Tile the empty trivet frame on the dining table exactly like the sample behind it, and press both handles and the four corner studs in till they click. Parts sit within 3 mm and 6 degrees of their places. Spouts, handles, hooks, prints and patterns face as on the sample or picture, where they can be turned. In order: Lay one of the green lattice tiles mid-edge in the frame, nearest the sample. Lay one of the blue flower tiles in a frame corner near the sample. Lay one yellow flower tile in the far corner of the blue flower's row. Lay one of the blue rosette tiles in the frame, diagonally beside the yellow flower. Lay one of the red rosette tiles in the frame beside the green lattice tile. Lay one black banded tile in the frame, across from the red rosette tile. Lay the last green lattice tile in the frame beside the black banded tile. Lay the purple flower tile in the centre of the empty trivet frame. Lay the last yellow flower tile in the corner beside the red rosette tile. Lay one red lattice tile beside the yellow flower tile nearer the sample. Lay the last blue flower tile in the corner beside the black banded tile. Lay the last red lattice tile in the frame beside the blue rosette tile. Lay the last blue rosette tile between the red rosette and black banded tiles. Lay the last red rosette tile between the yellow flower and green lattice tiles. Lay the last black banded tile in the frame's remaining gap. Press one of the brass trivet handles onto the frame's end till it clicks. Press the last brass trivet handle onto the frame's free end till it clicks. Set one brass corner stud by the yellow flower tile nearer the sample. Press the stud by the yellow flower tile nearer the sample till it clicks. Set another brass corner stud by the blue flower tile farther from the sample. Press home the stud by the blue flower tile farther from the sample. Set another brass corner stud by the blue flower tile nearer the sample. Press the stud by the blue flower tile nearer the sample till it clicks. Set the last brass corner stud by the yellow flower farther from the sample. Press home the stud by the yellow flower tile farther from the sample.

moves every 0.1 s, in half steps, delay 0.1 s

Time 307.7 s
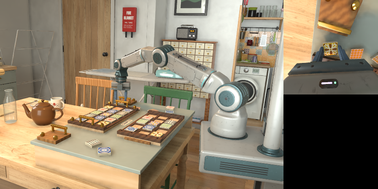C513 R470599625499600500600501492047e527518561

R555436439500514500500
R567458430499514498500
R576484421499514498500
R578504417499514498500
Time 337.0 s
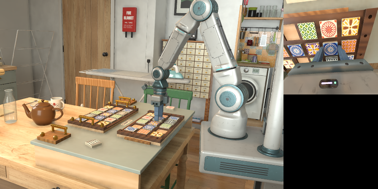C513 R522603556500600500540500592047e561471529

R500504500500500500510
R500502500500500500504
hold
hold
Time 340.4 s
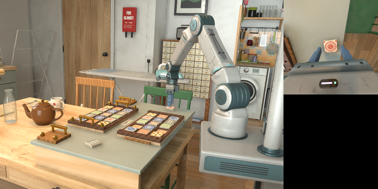C513 R545604625500600500528500596064e569486565

R500520500
hold
R500502500
hold
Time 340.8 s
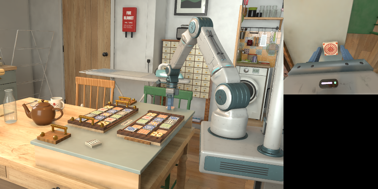C513 R545607625500600500528500596064e569488566

R500500500500500500474
hold
hold
hold
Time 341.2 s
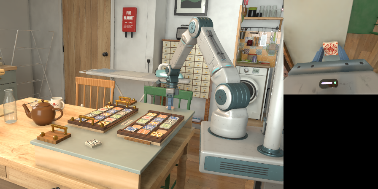C513 R545607625500600501528500596047e569488566

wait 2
R500486500
R499474496
R494470472500502500500
R491478444
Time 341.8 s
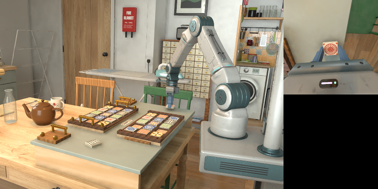C513 R544603623500600501528500596047e569485563

R485480419500502500500
R481482404500504500500
R480484396
R478488394500504500500
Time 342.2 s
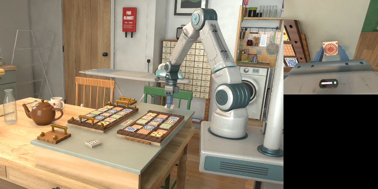C513 R540599604500600501530499595047e569477550

R480490396
R480490396497504500500
R480490396497504500500
R480492396500504500500
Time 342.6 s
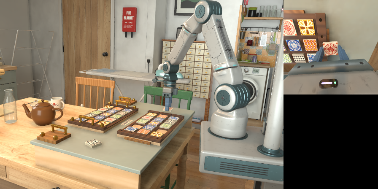C513 R536597582500600500533500594047e569470537

R480496396500504500500
R480496396
R478498397498502501500
R478498394498504501500
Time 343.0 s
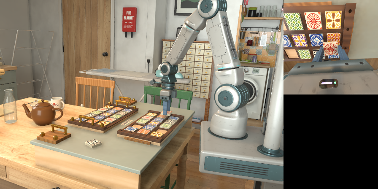C513 R532597560500600501535499594047e571467526

R478500394
R480502396499504498500
R480506396
R480506400500504500500
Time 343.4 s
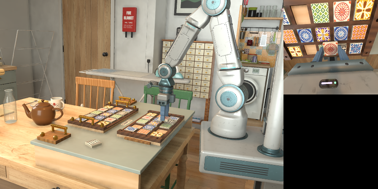C513 R527597537500600501538499593047e572465517

R483508413
R487508432498502501500
R491508457498502501500
R495506476
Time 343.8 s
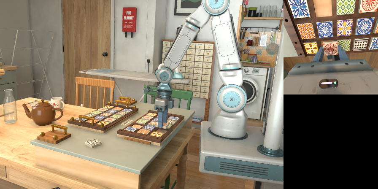C513 R524599523499600501540500592047e570465513

hold
hold
R500500500
hold
hold
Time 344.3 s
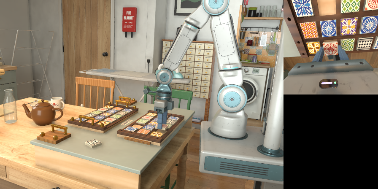C513 R524600521499600500540500592047e569465513

hold
R500510500
R498520501500500500507
R498524501
R500518500
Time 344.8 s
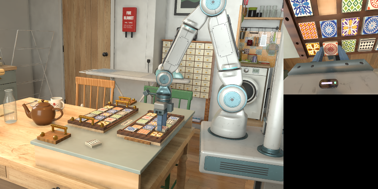C513 R524603521500600500540500592047e565466514

R500510500
R500504500500500500510
R500502500500500500504
hold
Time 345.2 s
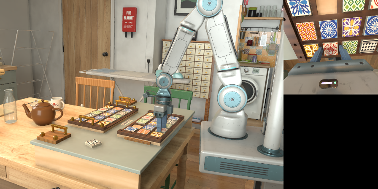C513 R524604521499600500540500592055e564467514

hold
hold
hold
R500486500
R496474498500502500500
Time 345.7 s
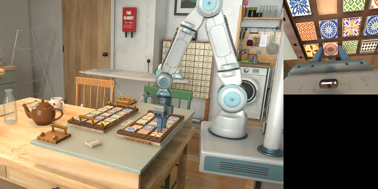C513 R524604521499600500540500592051e565467514

R477472490500506500500
R453478477500508500500
R429484465500510500500
R416488458500512500513
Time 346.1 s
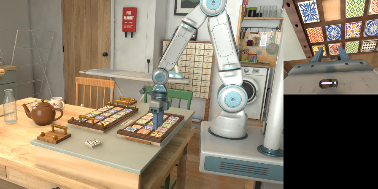C513 R515598517499600500545500589051e564467512

R409490455500512500500
R407492455500512500500
R408496456500512500500
R409498455498512501500
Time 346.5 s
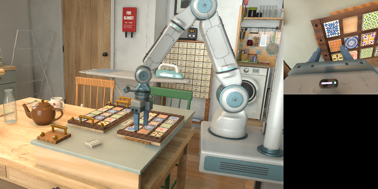C513 R496597507500600501553500585064e553471509

R408500454498512501500
R408502454500512500500
R408506456500512500500e438540487
R408508456500512500500
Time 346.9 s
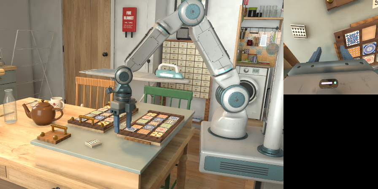C513 R476597497500600500560500580064e540478505

R408510456500512503500
R412512456500512503500
R425514463500512500500
R442514473500510500500
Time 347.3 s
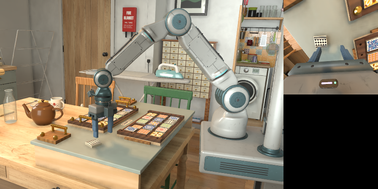C513 R458600489500600500567500574064e528488501

R464512482500506503500
R480508490500504503500
hold
R497500500
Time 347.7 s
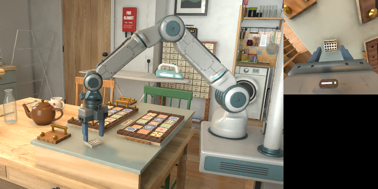C513 R453602486500600500570500572064e524492499

hold
hold
R500500500
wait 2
R492500489
R484498482
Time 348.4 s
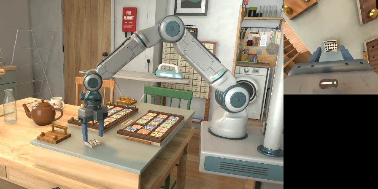C513 R453602486499600500570500572064e524493498

R484500482
R490502490
hold
hold
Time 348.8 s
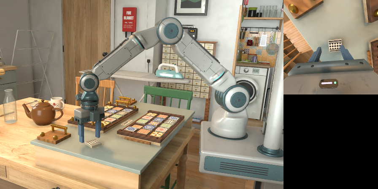C513 R450602483499600500570500572064e523495497

hold
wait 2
R512504513
R522510523
R518516521
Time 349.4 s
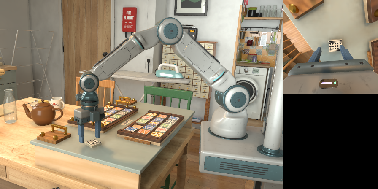C513 R451602484499600500569500572064e524493498

R506522508
R500522500
R500516500
R501508502
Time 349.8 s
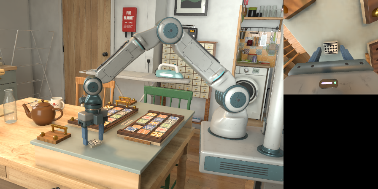C513 R453606486499600500570500572064e522495498

hold
hold
R500500500500500500474
hold
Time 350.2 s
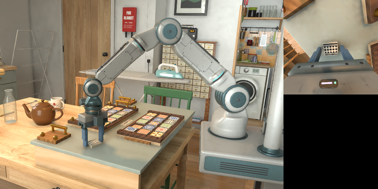C513 R453607486499600500570500572064e522495498

hold
hold
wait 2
R500486500
R504472502
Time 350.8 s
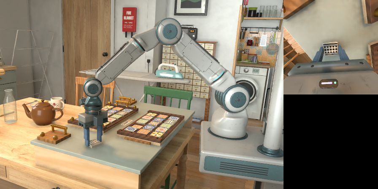C513 R453606486499600500570500572047e523494498

R520466520500494500500
R539470543500488500500
R556474565500486500500
R570476577499486498500
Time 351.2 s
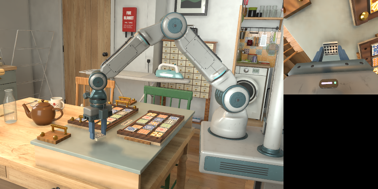C513 R460600494499600500564500576047e529487503

R574480582499484498500
R576486585500484500500
R576492585502484499500
R578494584502484499500
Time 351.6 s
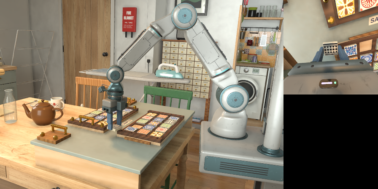C513 R476597512499600500555501583047e541478512

R578500584502484499500
R575504581500484500500
R561508569499484498500
R548510554499486498500
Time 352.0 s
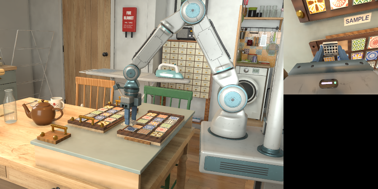C513 R491598529499600500545501589047e550474520

R531510535502490499500
R517506520
R509504508500498500500
R502502503
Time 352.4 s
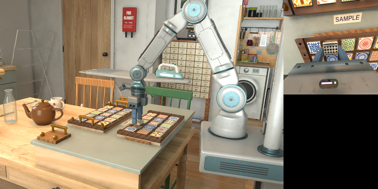C513 R496599534500600500540500591047e552473522

hold
hold
hold
hold
R498510501
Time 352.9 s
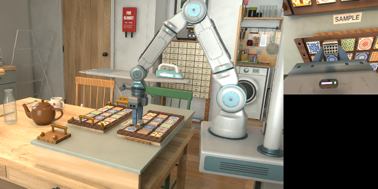C513 R496599534500600500540500592047e551473522

R497522500501498502507
R497524500
R500518500
R500510500
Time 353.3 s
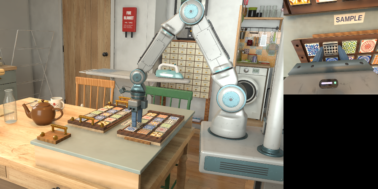C513 R495604534499600501540500592047e549475523

R500506500498500501510
R500502500498500501504
R500500500500500500500
hold
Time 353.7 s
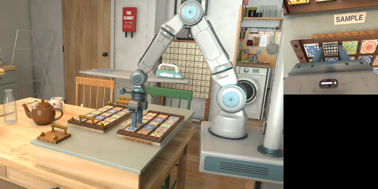C513 R495604534499600500539501592051e548475523

hold
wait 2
R499486498
R496474498
R474470492
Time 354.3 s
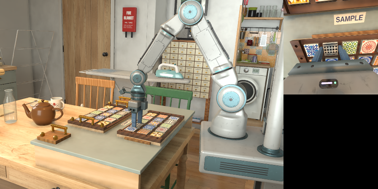C513 R495602534499600500540500592051e550474522

R447474482
R417478472501500502500
R402478466501500502481
R394480464501500502500
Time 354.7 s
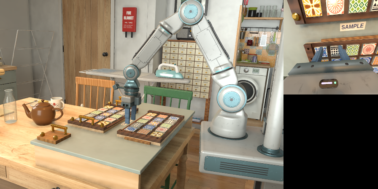C513 R482597529498600501540500592050e544477520

R392482466
R394484464500500503500e445540493
R394484464501500504500e444544492
R394486464
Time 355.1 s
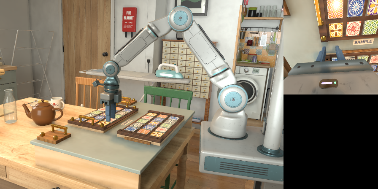C513 R460593522497600501540500592032e532485518

R393490463
R391496464501502502500
R392500466502502503500
R391504464
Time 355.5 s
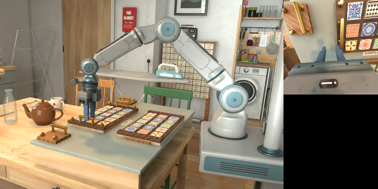C513 R437591514497600502541500591032e518500513

R394504464
R408506471501500504500
R429506478
R455504486
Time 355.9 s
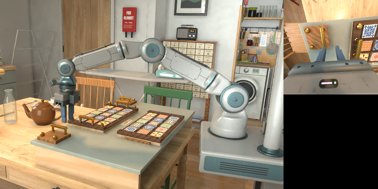C513 R417593507495600503541500591032e506521508

R472506493
hold
R497500500
hold
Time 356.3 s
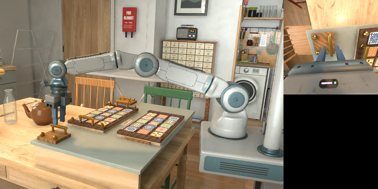C513 R412594506494600503541500591032e503528507

hold
hold
R498516501
R498532501
R501534502
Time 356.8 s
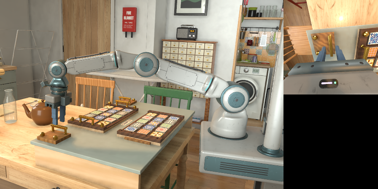C513 R412596506494600503541500591032e503529507

R501520502
R500508500
hold
hold
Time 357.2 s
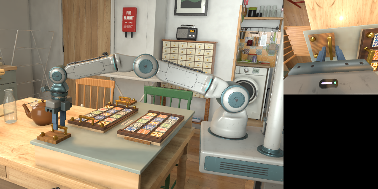C513 R412600506494600503541500591032e503530507

R503500500500500500468
hold
hold
hold
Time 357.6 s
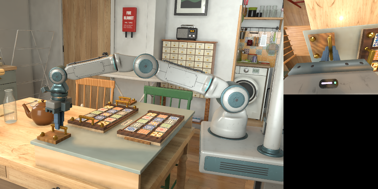C513 R412600506494600503541500591011e503529508

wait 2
R500492500
R500484500
R500476500
R504472499
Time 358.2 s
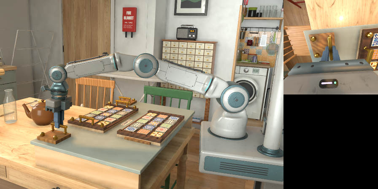C513 R412597506494600503541500591011e503528507

R527472500
R556474498
R586476498
R605480497
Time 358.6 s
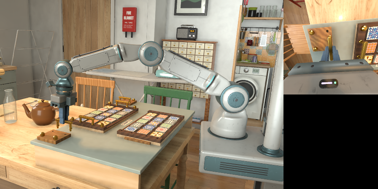C513 R422592505494600503541500591011e511510508

R614484495
R616488496
R614492495
R614494495
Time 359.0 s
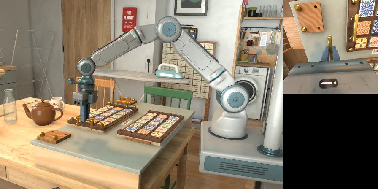C513 R446589504493600503540500591011e527489509

R614494495
R615496497
R613500498
R612502496
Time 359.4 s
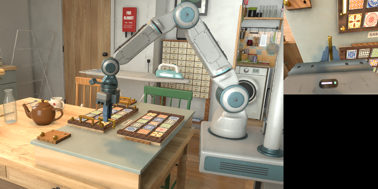C513 R470589504493600503541500591011e543476508

R612506496
R609508496
R592510496
R572508496
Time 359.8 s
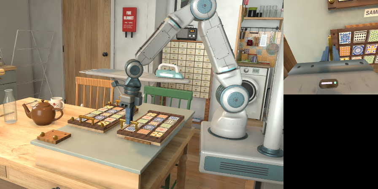C513 R492591503494600503540500591011e557469507

R546508498
R526506498
R510504500
hold
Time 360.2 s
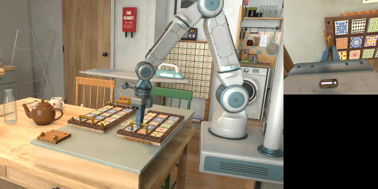C513 R499592502494600503540500591011e561468506

hold
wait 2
R500504500500498500500
R500510500
R502512499
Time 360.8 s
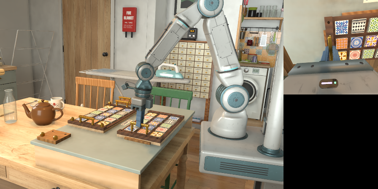C513 R499593503494600503540500592011e560468507

R502510499
R500508500
R498508501
R500506500
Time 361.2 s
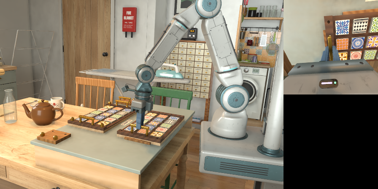C513 R499595502494600503540500592011e558469507

hold
hold
hold
R500504500
R500510500
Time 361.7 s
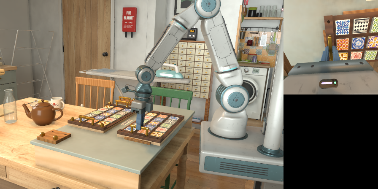C513 R499596502494600503540500592011e558469507

R500516500
R500518500
R500524500
R500530500
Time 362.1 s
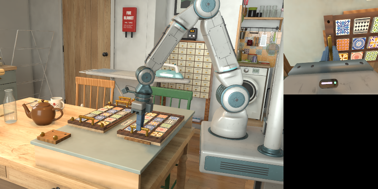C513 R499597502494600503540500592011e557469506

R500530500
R500532500
hold
hold
